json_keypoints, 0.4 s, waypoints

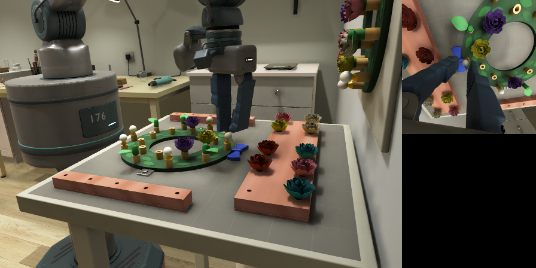R 674 -117 857, 0 0 -100, -95 32 0, 23. Camera 942 -617 1024, -52 80 -31, 84 53 -5
{"arm": {"points": [674.2, -117.4, 976.8, 695.0, -123.8, 856.8, 654.0, -110.2, 856.7]}}

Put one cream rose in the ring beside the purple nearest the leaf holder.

{"arm": {"points": [675.6, -117.1, 957.6, 696.5, -123.7, 837.6, 655.6, -110.0, 837.5]}}
